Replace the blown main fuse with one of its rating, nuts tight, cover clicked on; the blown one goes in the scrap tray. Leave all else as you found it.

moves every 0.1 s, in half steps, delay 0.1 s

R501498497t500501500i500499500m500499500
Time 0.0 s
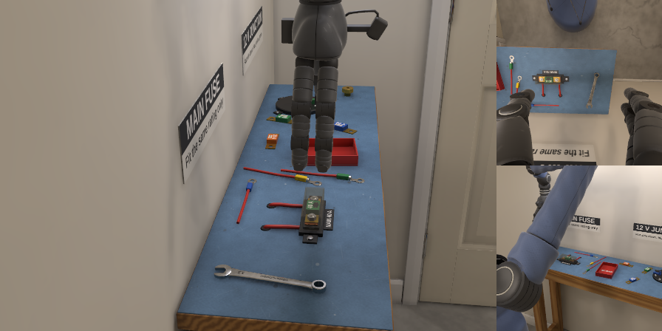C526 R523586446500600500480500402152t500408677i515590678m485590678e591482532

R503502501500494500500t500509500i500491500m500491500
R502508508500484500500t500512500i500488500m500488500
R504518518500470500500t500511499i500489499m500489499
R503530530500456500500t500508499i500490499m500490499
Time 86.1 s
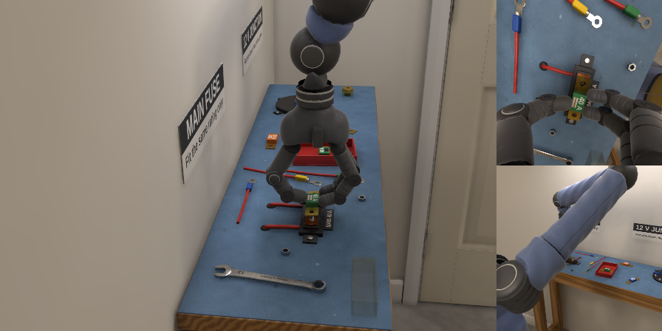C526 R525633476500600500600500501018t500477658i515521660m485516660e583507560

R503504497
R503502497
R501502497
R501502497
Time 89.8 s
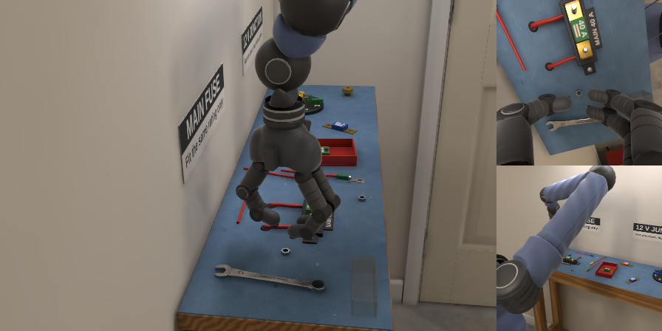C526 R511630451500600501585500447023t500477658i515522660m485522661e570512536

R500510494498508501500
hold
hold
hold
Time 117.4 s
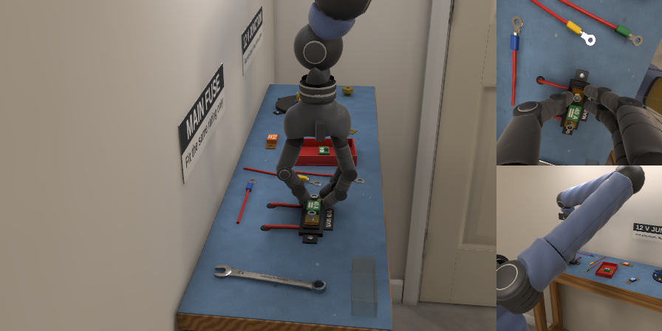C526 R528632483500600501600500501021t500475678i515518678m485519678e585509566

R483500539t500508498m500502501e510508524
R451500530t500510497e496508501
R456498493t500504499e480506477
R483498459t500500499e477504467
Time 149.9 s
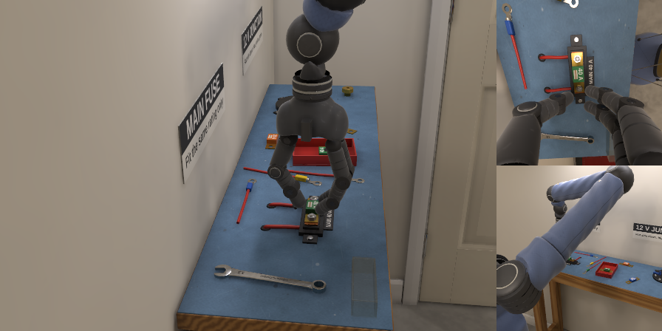C526 R523626467500600500596500471019t500478677i515520678m485520678e578511556

Rt500445501i500554501m500558500
Rt500454495i500549494m500546496
Rt500473494i500530494m500532494
Rt500484495i500515496m500515496
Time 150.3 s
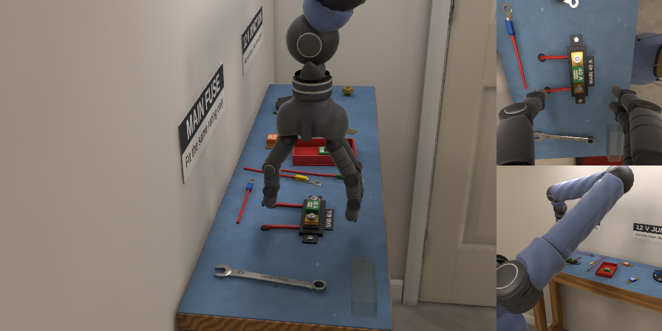C526 R523626467500600500596500471131t500422681i515576682m485575682e578511556

hold
hold
Rt500501498i500498499m500496500
Rt500514505i500481505m500479506
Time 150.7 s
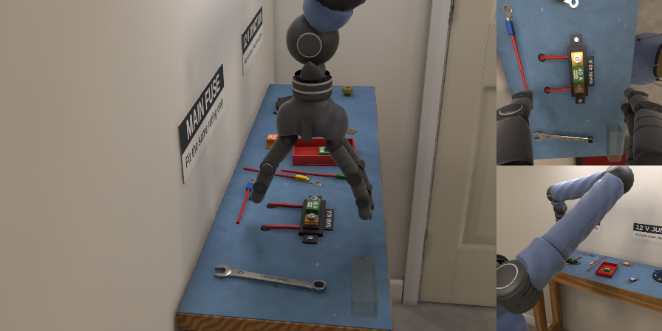C526 R523626467500600500596500471152t500407677i515590678m485590678e578511556

Rt500531510i500475507m500475507
Rt500532508i500475505m500475505
Rt500527505i500475503m500475503
Rt500517501i500475501m500475501
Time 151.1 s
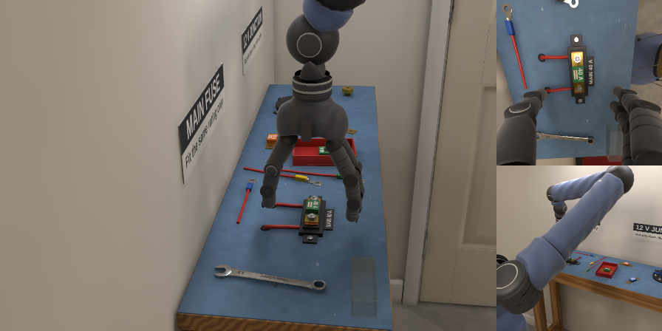C526 R523626467500600500596500471110t500434685i515567684m485566685e578511556

Rt500514500i500475500m500475500
Rt500512499i500478498m500480498
Rt500513498i500484497m500486497
Rt500513497i500489497m500491497
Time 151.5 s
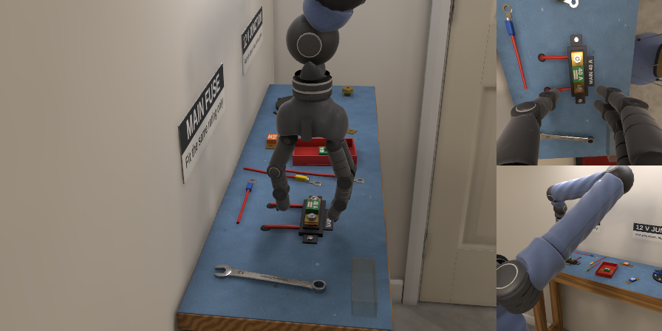C526 R523626467500600500596500471060t500454686i515537685m485536685e578511556

Rt500512495i500491496m500492496
Rt500511495i500492496m500493496
Rt500496493i500511494m500510494
Rt500492487i500511480m500510480
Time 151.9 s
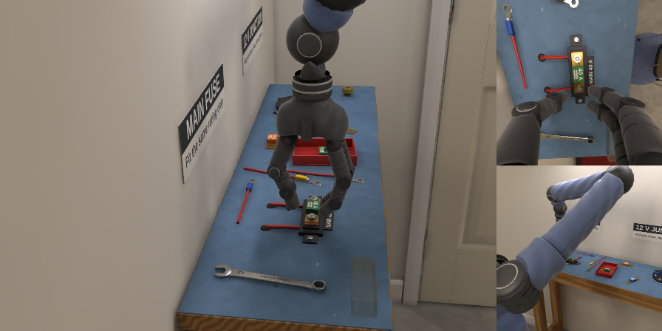C526 R523626467500600500596500471031t500470681i515523680m485524680e578511556

R501502497t500494482
R501506497t500499484i500502488m500502487
R501510497t500503490i500494496m500494496
R501514497t500503496i500490499m500490499
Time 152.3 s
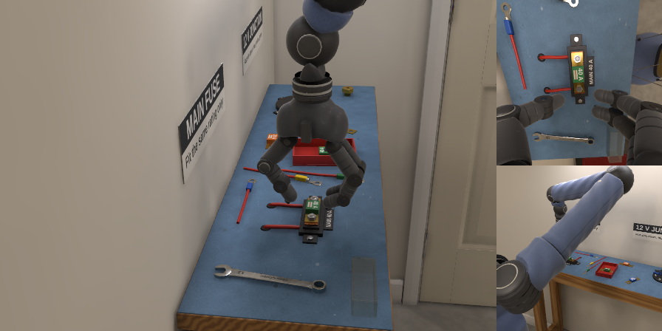C526 R523626467500600500596500471045t500465663i515532661m485532661e578512556

R503516497t500503499i500493500m500493500e495508497
R503518497t500506500i500495500m500495500
R501518497t500507500i500496500m500496500
R501518497
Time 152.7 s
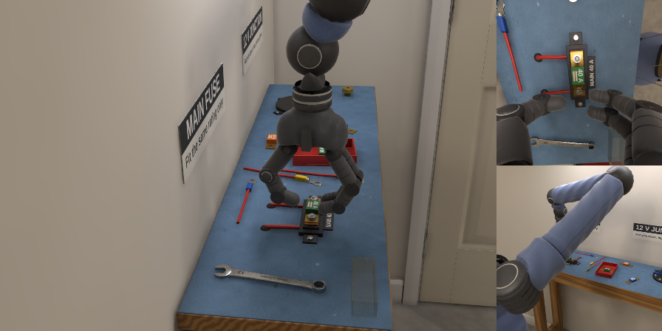C526 R523630467500600500596500471031t500470659i515524660m485524660e577513556

R501516497t500503500
R501514497t500503500
R502512499t500500499i500499500m500499500
R504508499t500503498i500496498m500496498
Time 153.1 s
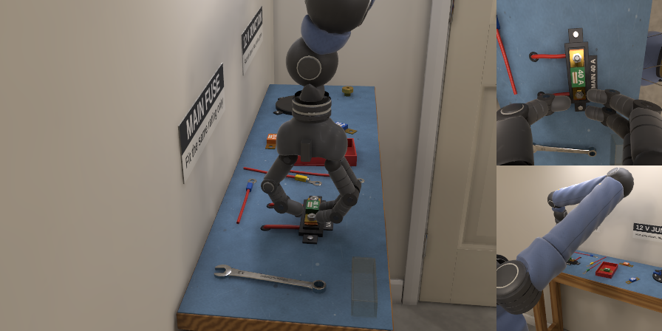C526 R523634467500600500596500471022t500476659i515521660m485521660e576516556

R503504497t500501500i500499500m500499500
R501502497t500502501i500501500m500501500
Ri500502501m500502501
hold
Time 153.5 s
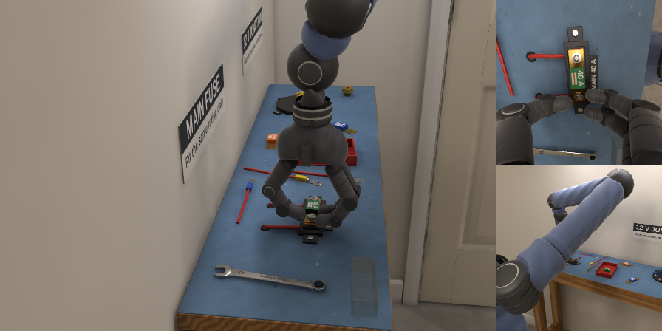C526 R523636467500600500596500471019t500477658i515519659m485519660e575517556

hold
Rt500505500i500495500m500495500
hold
Rt500505500i500495500m500495500
Rt500504500i500495500m500495500
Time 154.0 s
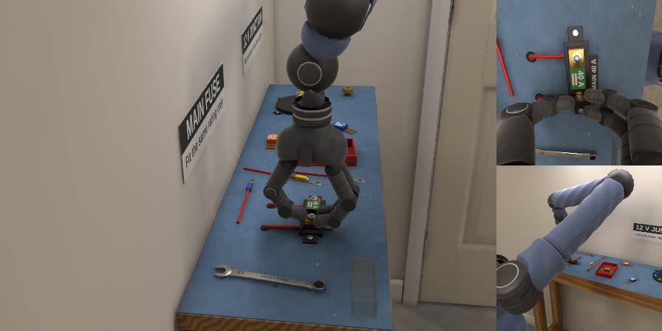C526 R523636467500600500596500471011t500482659i515516660m485516660e575517556

Rt500503500i500495500m500495500
Rt500500499i500495500m500495500
Rt500499499i500500499m500495500
Rt500501499i500499499m500500499
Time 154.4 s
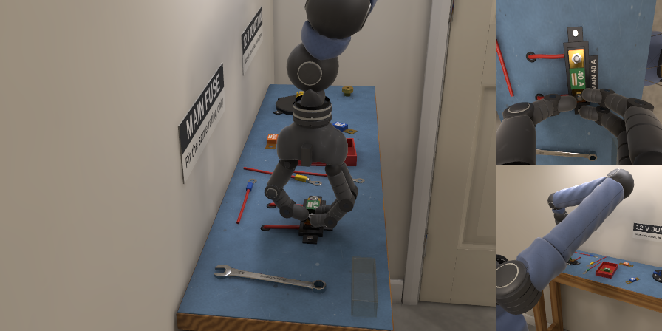C526 R523636467500600500596500471006t500484659i515513661m485511660e575517556

Rt500508496i500493496m500496497
Rt500515492i500487493m500490494
Rt500520487i500482490m500486492
Rt500517488i500483490m500491495
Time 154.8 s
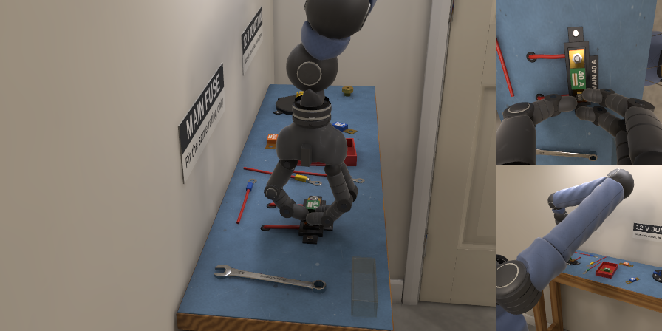C526 R522636467500600500596500471001t500485659i515514661m485503656e575517556

R503498497500508500500t500519487i500481489m500495497
R503498497500522500500m500497498
R501498497502534499500t500521486i500478488m500494498
R501500497502538499500
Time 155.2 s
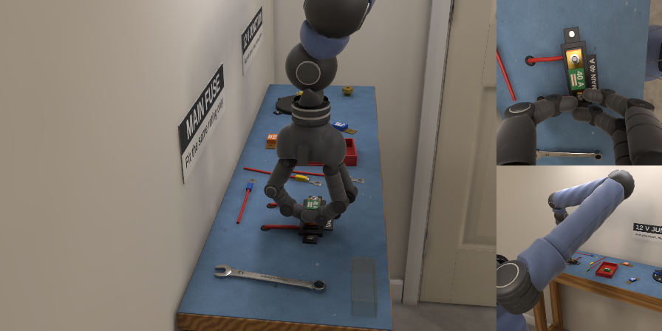C526 R522636467500600500592500462000t500486659i515515661m485499654e575518556

R501500496500538500500e497508503
R501500496501538502500e500500500
R501500496501538502500t500521485i500476487m500494496e504486492
R501500496500538500500e504486492
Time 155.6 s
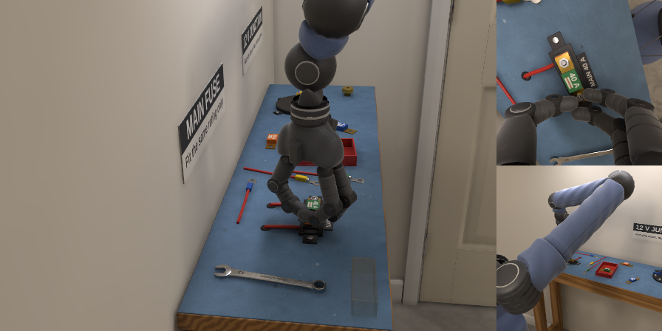C526 R522636468500600500578500438000t500487659i515515662m485498655e575518556

R500500494500540500500
R498500494500540500500
R498500494500530500500
hold
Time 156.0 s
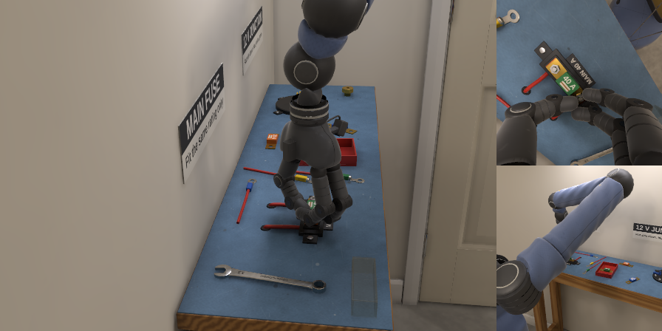C526 R522635468501600501560500420000t500487659i515514663m485498655e575517556

hold
R500502494497508503500
hold
hold
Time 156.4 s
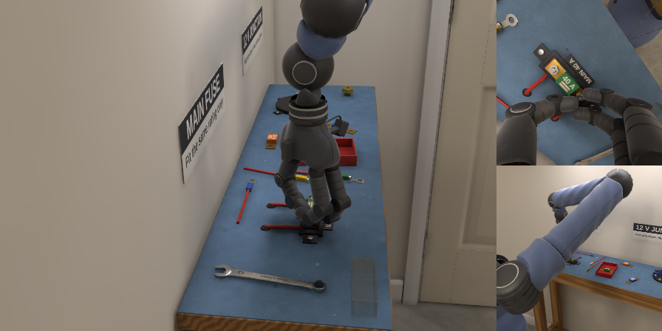C526 R522635468501600501558501418000t500487659i515514663m485498655e575517555

Rt500511493i500488493m500497498
Rt500500499i500499500m500499500
Rt500498500i500502500m500501500
Rt500497500i500504500m500503500
Rt500496500i500506500m500505500
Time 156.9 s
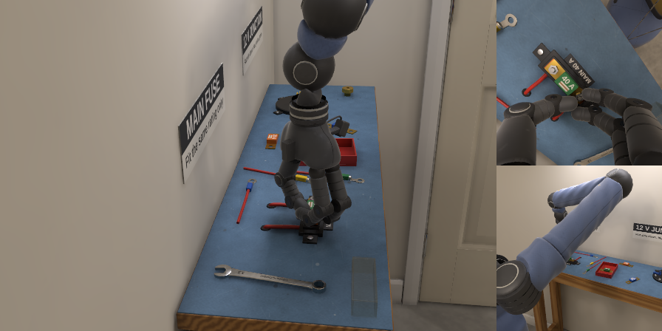C526 R522635468501600502557501418000t500486659i515513662m485499655e575517555

Rt500492501i500510500m500514502
Rt500489502i500512499m500516504
Rt500488503i500512499m500514504
Rt500492501i500501498
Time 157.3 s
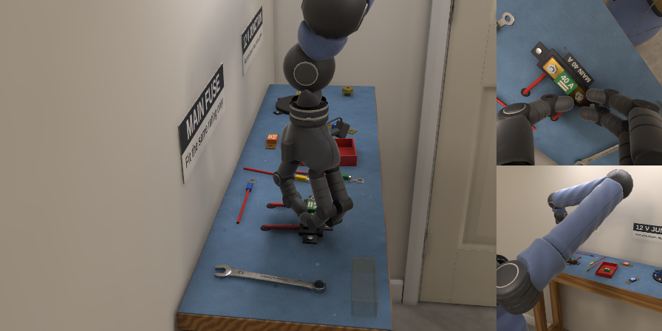C526 R522636467500600501556501417017t500478659i515522661m485513658e575517555

Rt500501499i500497499m500504501
Rt500504500i500496500m500502501
Rt500505500
Rt500503500
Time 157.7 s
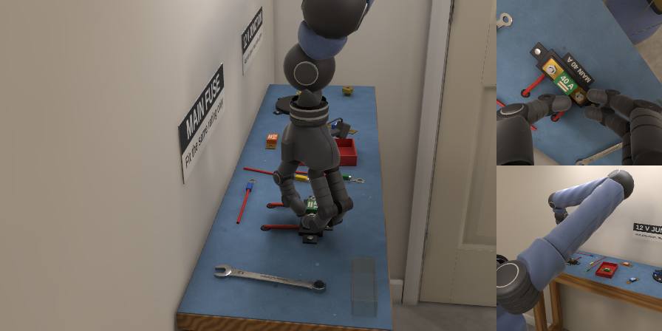C526 R522636468500600500555500417020t500477659i515521660m485519660e575518556

Ri500499500m500501500
Rt500502499
R503498497500486500500t500500499i500501500m500502500
R505498496500462500500i500501500e502488493
R505498496500444500500m500501500
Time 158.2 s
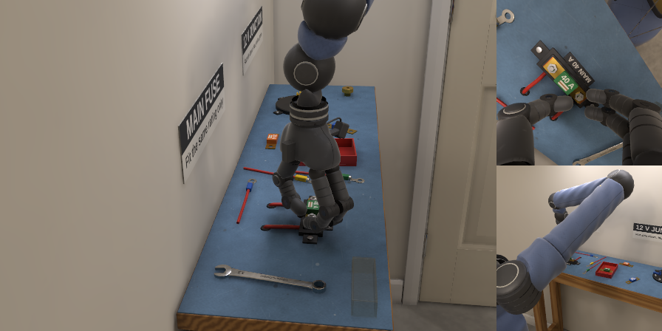C526 R522636467500600500561500421019t500479658i515520660m485520660e575518556

R505496496501438502500
R505498496501438502500
R505498496500438500500t500500501e506484492
R503498497500452500500
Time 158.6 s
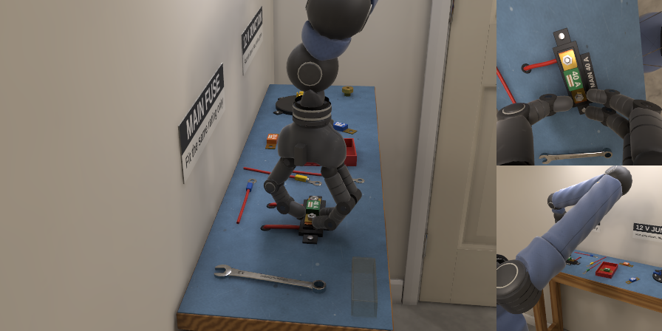C526 R523636467500600500590500456020t500478658i515521660m485521660e576514554

R503496497500476500500
hold
hold
hold
Rt500504500i500495500m500496500
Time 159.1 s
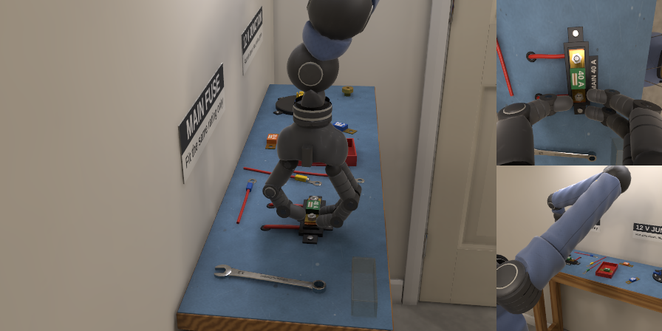C526 R523636467500600500596500472020t500478659i515521660m485521660e577511553

Rt500505500m500495500
Rt500505500i500495500m500495500
Rt500504500i500495500m500495500
Rt500503500i500495500m500495500
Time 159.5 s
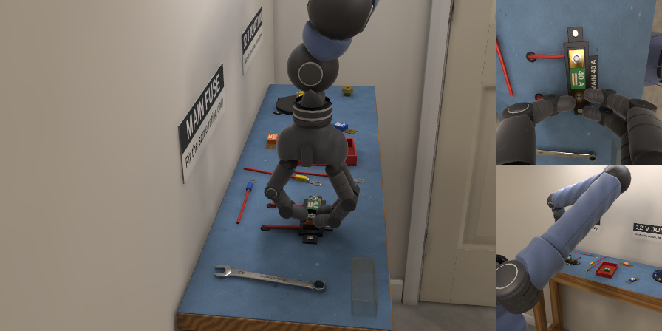C526 R523636467500600500596500472010t500483659i515516660m485516660e577511553

Rt500504500i500495500m500495500
R501498497t500499499i500494500m500495500
Ri500499499m500495500
Rt500504497i500496497m500498498
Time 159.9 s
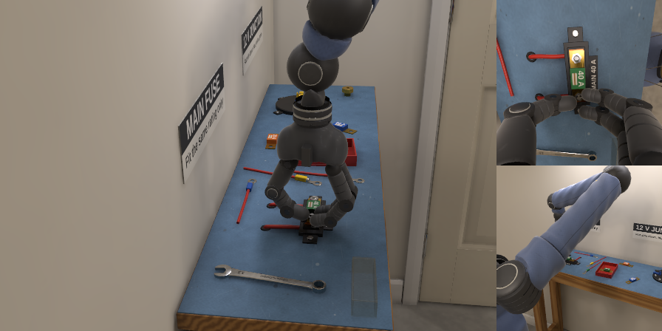C526 R523636467500600500596500472004t500484659i515512662m485510660e577511553

Rt500513493i500490494m500493495
Rt500519489i500484491m500489492
Rt500520487i500481489m500489493
R503498497500502500500t500520486i500479488m500492496
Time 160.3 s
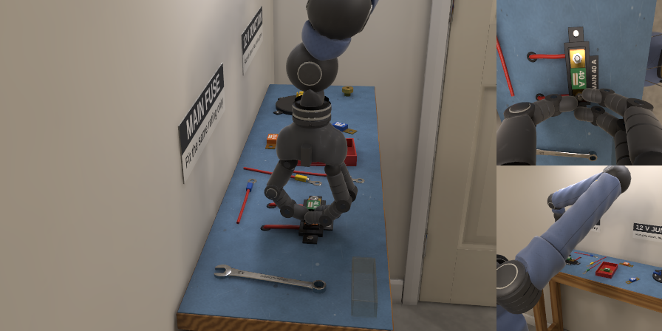C526 R522636467500600500596500471000t500486659i515514661m485501654e577511553

R501500497500516500500t500521486i500478487m500494498
R501500497500530500500
R501500497500538500500
R501500497500538500500
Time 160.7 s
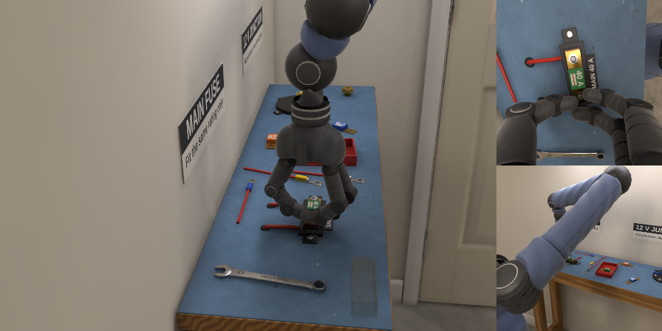C526 R522636467500600500591500458000t500487659i515514662m485499655e576513554

R501500497500538500500e495512506
R501500497500540500500
R501500497501540502500
R502500499500538500500
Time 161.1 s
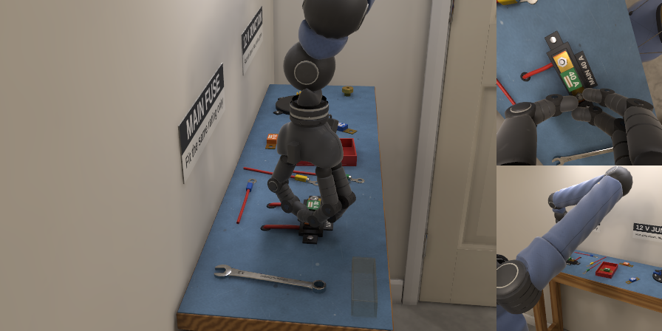C526 R522636467500600500576500435000t500487659i515514662m485499655e576514555

R502500499500540500500
R502500499500538500500
R503502497500524500500
R503502497
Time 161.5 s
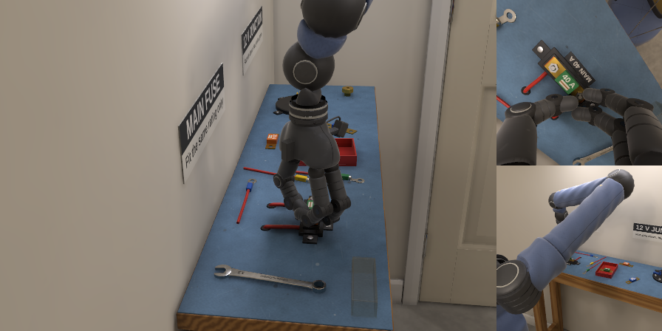C526 R521636468500600500557500418000t500487660i515515663m485499655e575517556

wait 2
Rt500511493i500487493m500497498
Rt500501500i500499500m500499500
Rt500498500i500501500m500502500
Rt500497500i500503500m500503500
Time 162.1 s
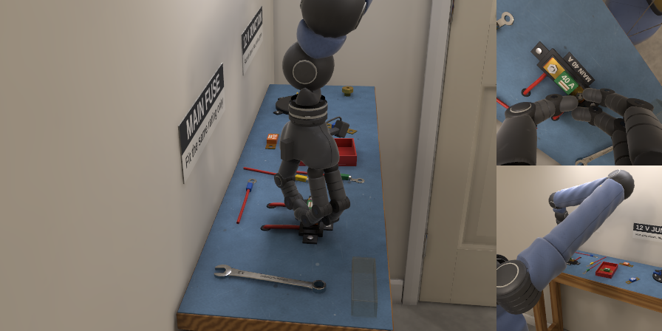C526 R521636468500600500556500417000t500486660i515515663m485499655e575518556

R503500497t500496500i500505500m500504500
Rt500492500i500509500m500513502
Rt500491500i500510499m500516503
Rt500492500m500514504
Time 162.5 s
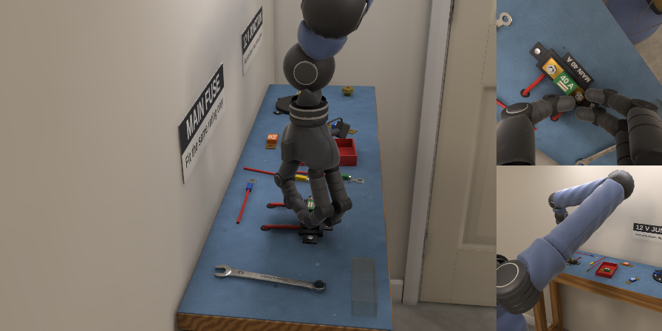C526 R522636468500600500555500417011t500481659i515520662m485508656e575518556

Rt500495500i500501499
Rt500498499i500496499m500504502
Rt500502499
Rt500504500
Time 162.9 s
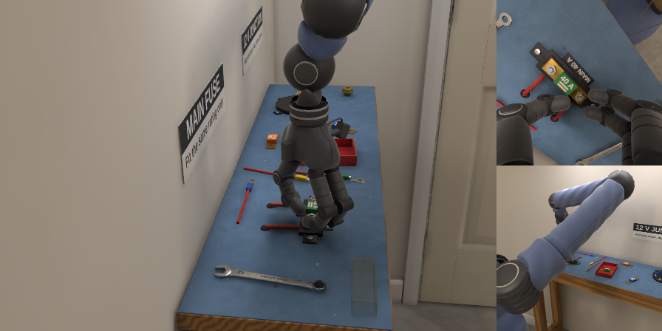C526 R522636468500600500555500417023t500475659i515522660m485518660e575518557

Ri500498500
Rt500503500
hold
R503498497503486501500t500501500i500501500m500502500
R503498497501462502500i500501500e503486491
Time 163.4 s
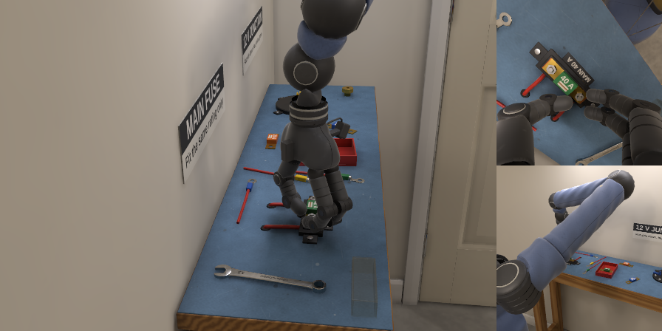C526 R522636468500600500555500417018t500478659i515520660m485519660e575518557

R505498496500444500500
R505498496500438500500t500499500
R505498494500438500500
R505498496500438500500
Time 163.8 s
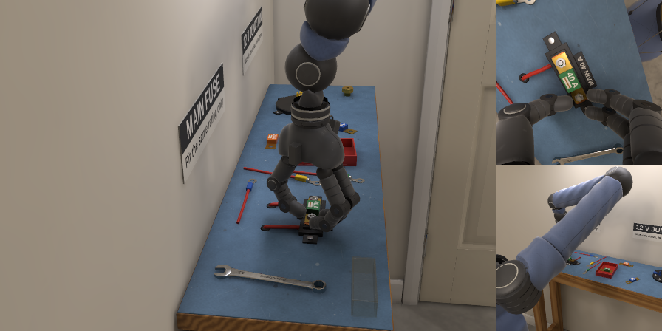C526 R522636467500600500578500437019t500479659i515521660m485521660e576515555

R504498499500452500500e505486494
R503496497500478500500
hold
R501498497500500500500
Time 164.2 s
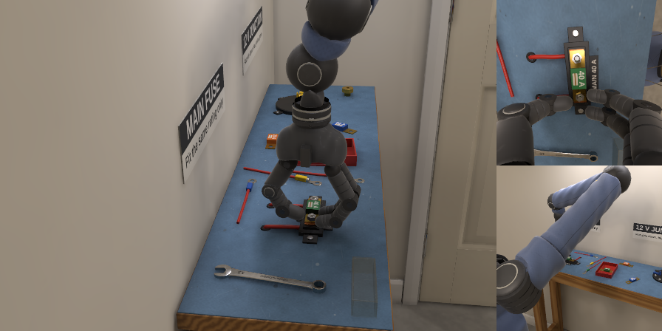C526 R523636467500600500596500471020t500478659i515521660m485521660e577511553

hold
R502498499
hold
Rt500505500i500495500m500495500
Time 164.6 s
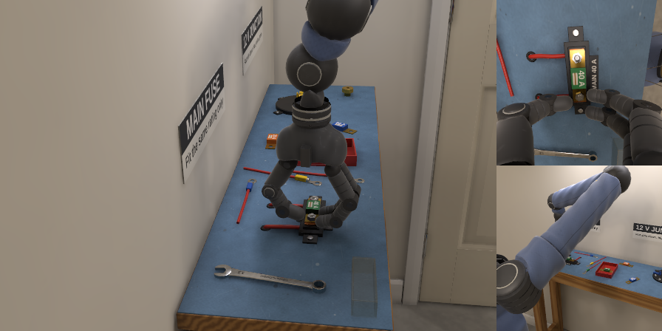C526 R523636467500600500596500471020t500478659i515521660m485521660e577511553

hold
Rt500505500i500495500m500495500
Rt500504500i500495500m500495500
Rt500503500i500495500m500495500
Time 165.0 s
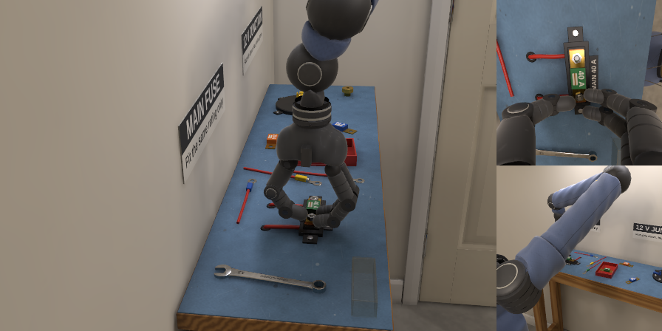C526 R523636467500600500596500471010t500483659i515516660m485516660e577511553

Rt500504500i500495500m500495500
Rt500499499i500499499m500495500
Rt500499499m500495500
Rt500504497i500495497m500498498
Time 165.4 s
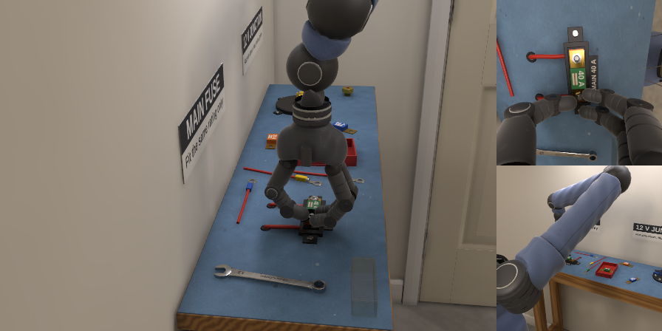C526 R523636467500600500596500471005t500484659i515514661m485510660e577511553

Rt500512493i500489494m500493495
Rt500518489i500484491m500489492
Rt500520487i500481490m500489493
R501498497501508502500t500520487i500480489m500492496
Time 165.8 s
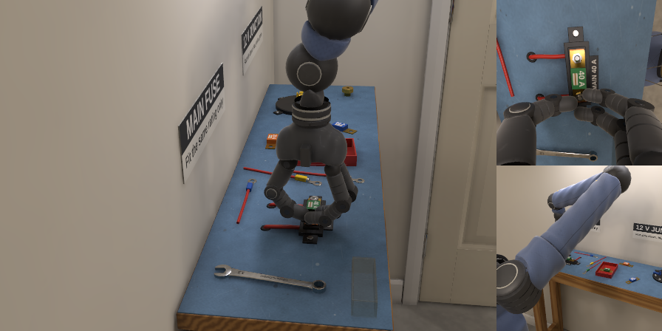C526 R522636467500600500596500471000t500486659i515514661m485501654e577511553

R501498497501522502500t500520486i500478488
R501500497500534500500t500521486m500494498
R501500497500538500500i500477487m500494497
R501500497500538500500
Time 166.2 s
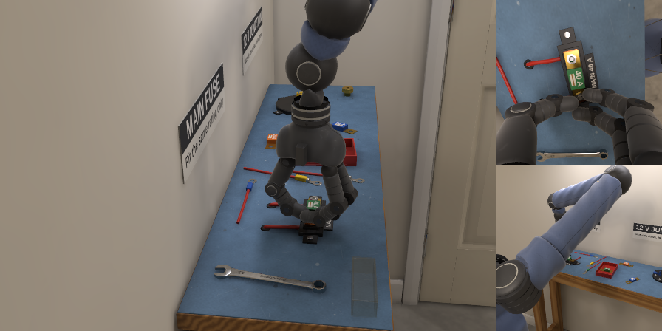C526 R522636467500600500589500454000t500487659i515515662m485499655e576513554

R502500499500538500500
R502500499500538500500e497510503
R502500499500538500500
R503500497500538500500
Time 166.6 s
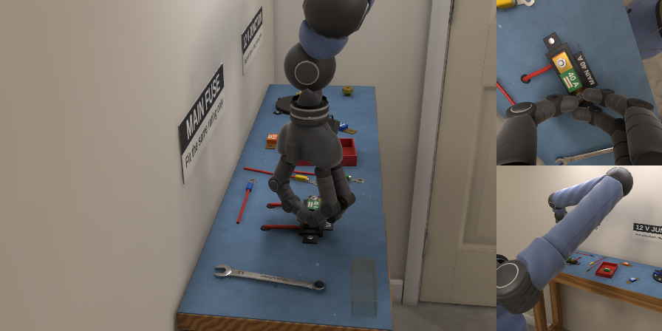C526 R522636468500600500573500432000t500487659i515515662m485499655e576515555

R501500497500538500500
R503500497500530500500
R503500497500518500500
hold
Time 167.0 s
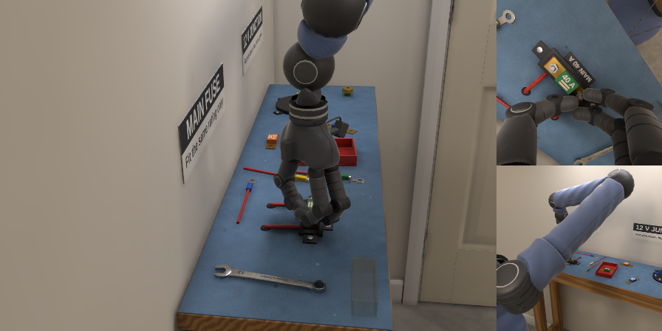C526 R521636468500600500556500417000t500487660i515515663m485499655e575517556

hold
Rt500516489i500482490m500496497
Rt500506497i500493497m500498499
Rt500499500i500501500m500501500
Rt500498500i500502500m500502500
Rt500496500i500504500m500504500
Rt500496499i500506500m500505500
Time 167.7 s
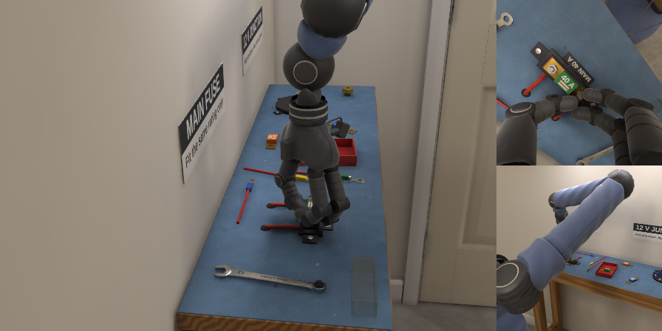C526 R521636468500600500555500416000t500486660i515515662m485500655e575517556

Rt500491500i500510499m500515503
Rt500491500i500509499m500515504
Rt500492499i500506498m500512503
Ri500498499m500507502
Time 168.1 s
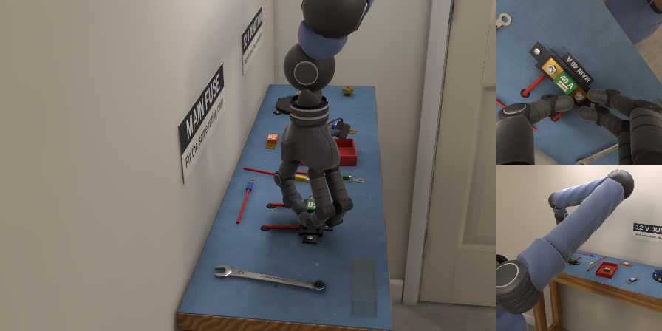C526 R521636468500600500555500416017t500478659i515524661m485512658e575518556

Rt500501499i500495499
Rt500504500i500495500
hold
hold
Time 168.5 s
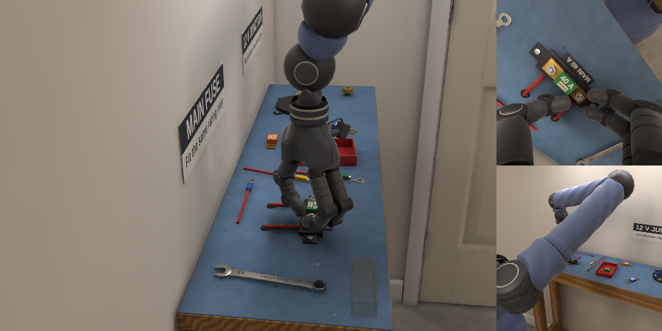C526 R522636468500600500555500416021t500476658i515521660m485519660e575518556

Rt500502500i500499500
Rt500501500i500501500m500501500
R501490497i500501500
R502480499502496499500
R504476505500476500500t500499500
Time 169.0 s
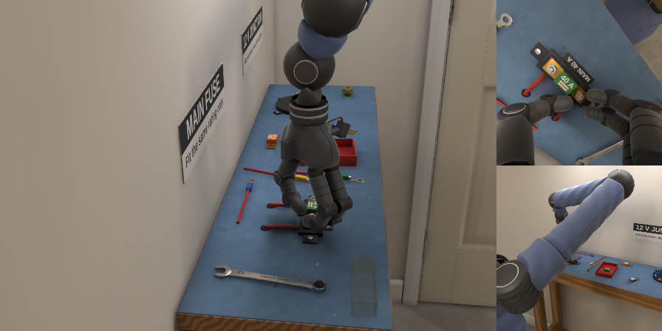C526 R521635468500600500555500416019t500479658i515521660m485520660e575517556

R504478511500456500500
R504484520501444502500e517476507
R505490522501438502500e518476509
R507494523500436500500e517484514
